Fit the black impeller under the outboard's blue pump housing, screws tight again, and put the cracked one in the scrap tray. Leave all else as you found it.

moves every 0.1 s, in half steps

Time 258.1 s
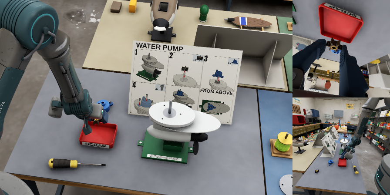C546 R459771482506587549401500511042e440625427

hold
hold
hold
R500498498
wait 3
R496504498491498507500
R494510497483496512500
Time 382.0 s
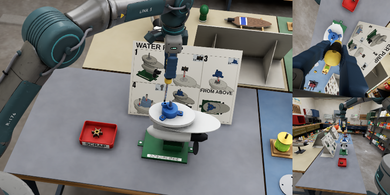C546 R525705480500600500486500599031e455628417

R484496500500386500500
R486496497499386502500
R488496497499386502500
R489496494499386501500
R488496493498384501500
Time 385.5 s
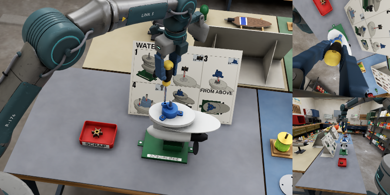C546 R527707476499600501584500554031e456627415

R492506490499616497500
R491506490499616497500
R489506492498616498500
R487504493500608498500
R491496497499568498500
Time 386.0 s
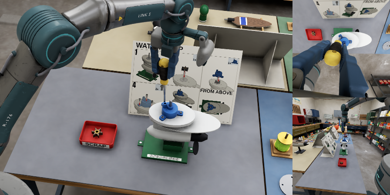C546 R525707474500600501588500452031e454624413

R500488500498516501500
R506486501498456501500
R504490502500410500500
R503494505500390500500
R502496508500386500500
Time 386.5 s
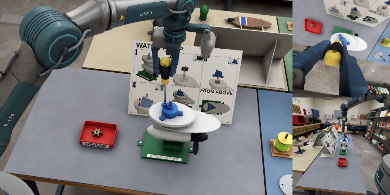C546 R526705475500600500600500497031e455626414

R500498510500386500500
R500496508502386500500
R495496511500386500500
R493496510500386500500
R490496509500386500500
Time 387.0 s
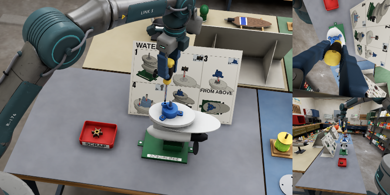C546 R526705478500600500549500587031e456628416

R491496505501386502500
R489496504500386500500
R486496503500386500500
R488496502500386502500
R488498498499386502500
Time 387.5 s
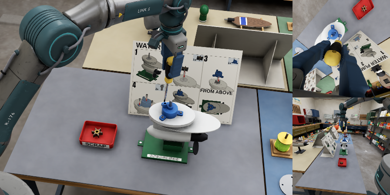C546 R524705480500600500446500584031e454627416

R488498497499386502500
R483496494499386499500
R483496492499386498500
R488496491498384501500
R495496491498384502500
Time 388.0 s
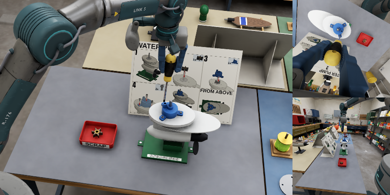C546 R521705478500600500400500490031e452624415

R497498490498386502500
R496498486500386500500
R498496487500394500500
R497494494499434499500
R496496498499478498500
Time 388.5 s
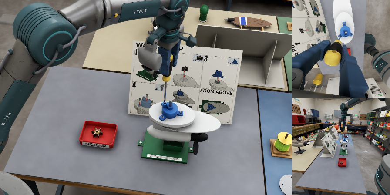C546 R521705476500600500449499414031e452623414

hold
R495496496502500499500
hold
R497496499500498500500
hold
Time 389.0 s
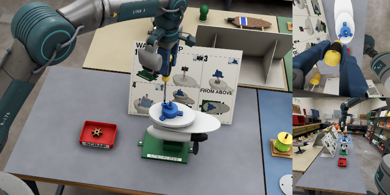C546 R521705476500600500450500413031e452623414

hold
hold
hold
R497506499
R498516501500508500500
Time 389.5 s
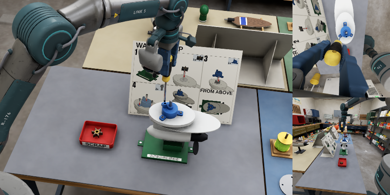C546 R521706476500600500450500413031e452623414

R496512505500548500500
R494506506502592499500
R497506510502612499500
R502506510502614501500
R504506509502616501500
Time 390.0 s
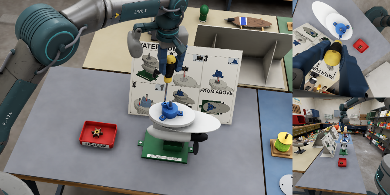C546 R522707479500600499401500484031e453625416

R502506507502616499500
R504506506502616498500
R509506503502616500500
R509506501502616499500
R509506499502614499500
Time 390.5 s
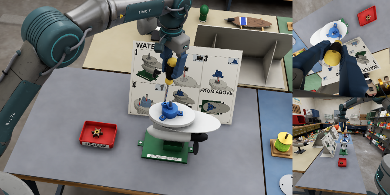C546 R524707480499600499441500581031e455628417

R505506494503614497500
R504506493502616497500
R507506492501616498500
R507506491500616500500
R503506490500616498500
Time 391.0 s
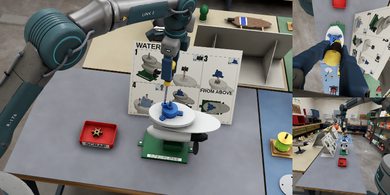C546 R527707478499600500544501590031e456628416

R495506487501616496500
R496506486501616497500
R494506489499616499500
R491506492498616499500
R490506492498614499500
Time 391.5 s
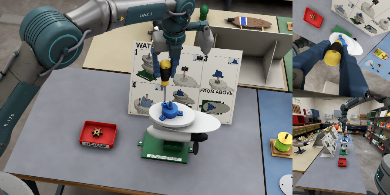C546 R526707475500600500600500502031e455626414

R489506491500614500500
R487504493500608500500
R489496497499568498500
R495486503497516499500
R502486503498456501500
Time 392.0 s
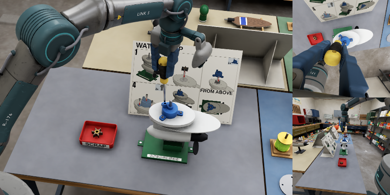C546 R525706475500600500586500449031e453624414

R504492502500408500500
R504496503500390500500
R501494506500388500500
R500496508500386500500
R499496508500386500500
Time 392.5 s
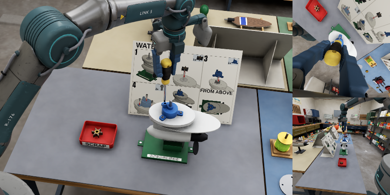C546 R526705477500600500587500549031e455626415

R497496507500386500500
R495496507502386501500
R495498510500386503500
R492498509498386501500
R489498505500386500500
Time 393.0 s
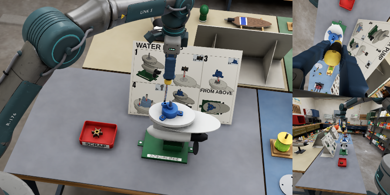C546 R525706479500600500497500600031e455628417

R486494503500386500500
R486494498500386500500
R488498498499386502500
R489498498499386502500
R489498497499386501500
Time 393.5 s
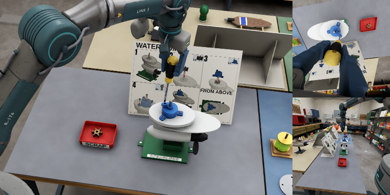C546 R523705479500600500410499544031e454626416

R487496491500386500500
R490496489500384500500
R493494493498384500500
R493496491498386500500
R494498492498386499500
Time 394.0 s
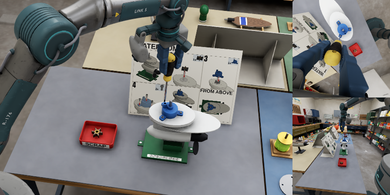C546 R521705477499600500420499440031e452624415

R498496487500394500500
R500496492500434500500
hold
R494498501499496498500
hold
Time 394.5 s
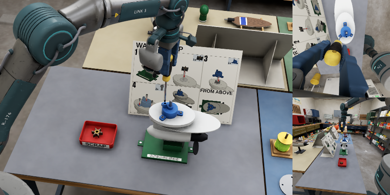C546 R521706477500600499450499413031e452624414

hold
R496506498
R495518499502508499500
R495514503502546499500
R497508507501586502500
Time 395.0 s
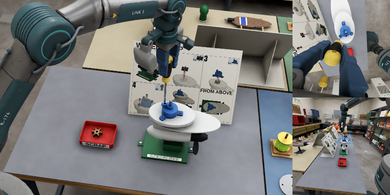C546 R521707477501600500431501427031e452623414

R497508510501606502500
R499508510502610501500
R501508510502610501500
R503508509502612501500
R505510507502612500500
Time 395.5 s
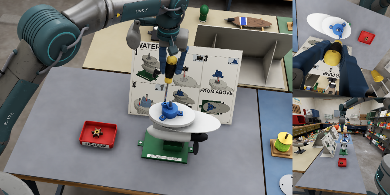C546 R522707480500600499403500523031e453626417

R504508503504610500500
R504510501504610499500
R504510500503604498500
R504510499503566500500
hold
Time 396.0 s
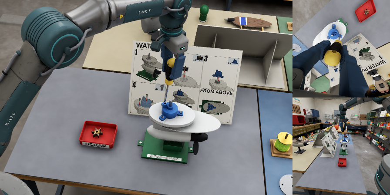C546 R524707480500600499447500585031e455628417

R497510501503506499500
R496510500
hold
R497510501502508501500
R500510500502532501500
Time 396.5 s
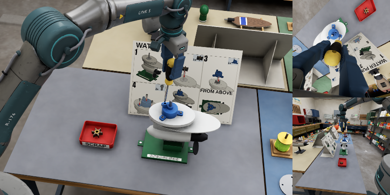C546 R525707480500600499451501587031e455628417

R501510498503556499500
R502510496503566499500
R501510496503564499500
R500510498502542500500
R500510498502518500500
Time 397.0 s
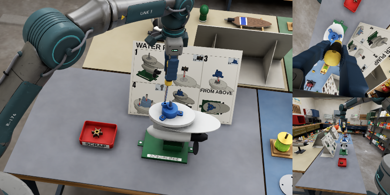C546 R526707479500600499493501600031e456628417

R498510500
hold
R496506500
R496488500
R496466498502502500500
R488432493502498498500
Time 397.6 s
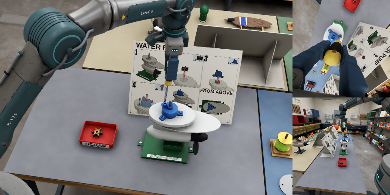C546 R526707479499600499494500600031e456628417

R479402487500496498500
R444436468498498498500
R421480454498502498500
R406508441500502496500
R404528440500504496500
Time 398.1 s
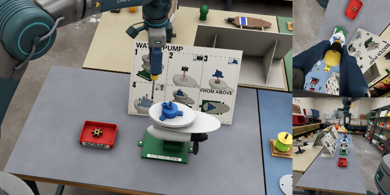C546 R511694470503600500493500600031e441612406

R409554444500504496500
R416576451500504496500
R426590457500504498500
R435596460
R439600460500502500500
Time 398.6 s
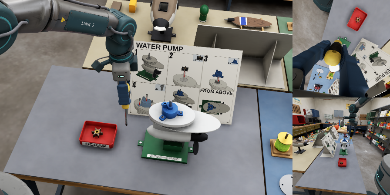C546 R490716457506600501497499600031e429604397

R441602462500504500500
R443602465
R448598467500502502500
R458584476498502502500
R470570484
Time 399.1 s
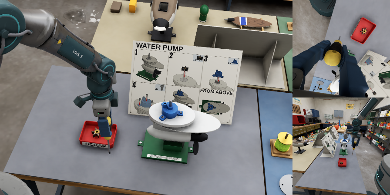C546 R476743448506600500500500600031e431607402

R482560490
R490554494
R494548498
R494542500
R484524508
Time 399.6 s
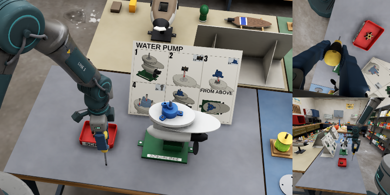C546 R474759447505600500500500600031e438613410

R470508514
R458510510502500502500
R450514504504500504500
R440520502
R438526502502500506500
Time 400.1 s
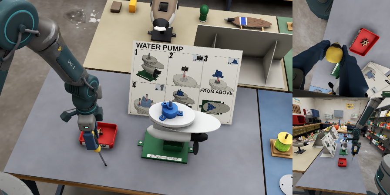C546 R463760449506600499500501600031e433613413

R436534498502500506500
R434540498
R436546500502500506500
R438546500
R442550498500500504500
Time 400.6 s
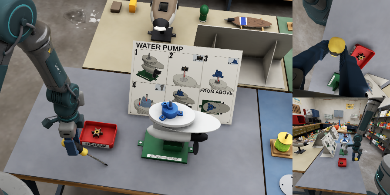C546 R446771449503600499501501600032e430617423

R450554496502500504500
R458558496
R468560496502500504500
R474556496
R484550498500500504500
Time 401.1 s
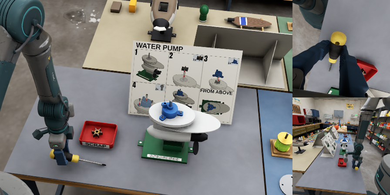C546 R437786449501600500501500600032e430628436

R488544496
R490536492
R494522492
hold
hold
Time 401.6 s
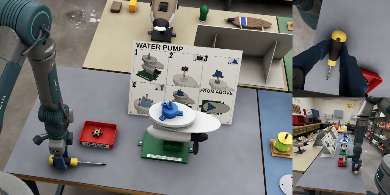C546 R435794450500600500500500600031e432635441

hold
hold
hold
R498504494
R500506492
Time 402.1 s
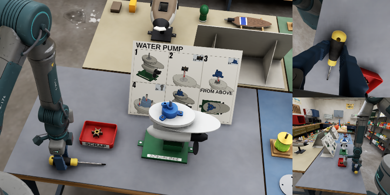C546 R435794449500600500500500600031e432635441

hold
R498504492
hold
hold
R498500494500500500519
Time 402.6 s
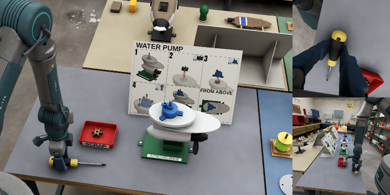C546 R435794449500600500500500600031e432636442

hold
hold
hold
hold
hold
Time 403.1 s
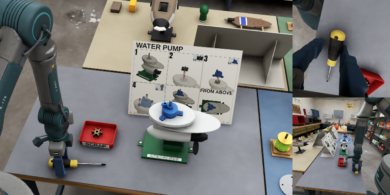C546 R435795449500600500500500600050e433636442

hold
hold
R500496500
R500496502
R500496500
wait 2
R500496500
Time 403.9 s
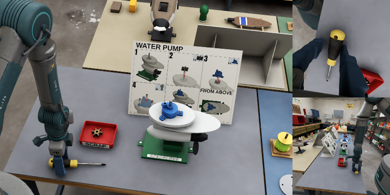C546 R435794449500600500500500600050e432636442

R500482504
R500462506
R500438502500496500500
R500422498500488500540
R500414498500470500500
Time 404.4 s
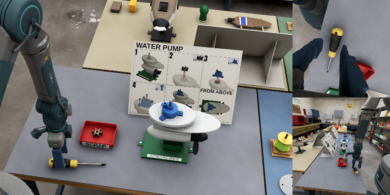C546 R435782450500600500496500600050e428625433

R500416500500450500500
R498426498498438500500
R498436498498434502500
R500438500497432501500
R501438498500432500500
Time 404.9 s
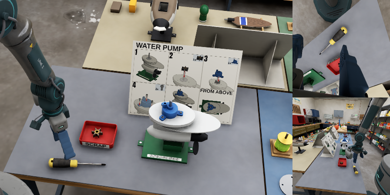C546 R435763450500600499443500582090e421611417

R499440497500434500500
R500442497500438500500
R500450500500448500500
R500462500500460500500
R499480498498478501500
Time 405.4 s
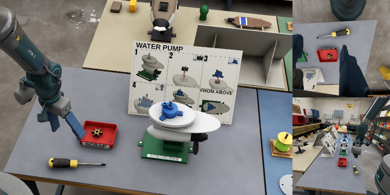C546 R435749450500600501409500542090e416604404

hold
R499500498500500500500
hold
hold
hold
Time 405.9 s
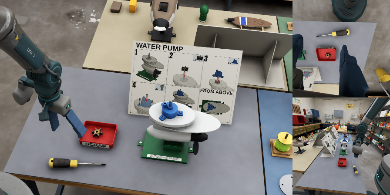C546 R435748450500600500408500539090e415603404

hold
hold
hold
hold
hold
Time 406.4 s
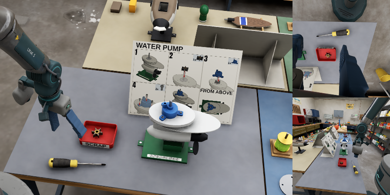C546 R435748450500600500408500539090e415603404

done
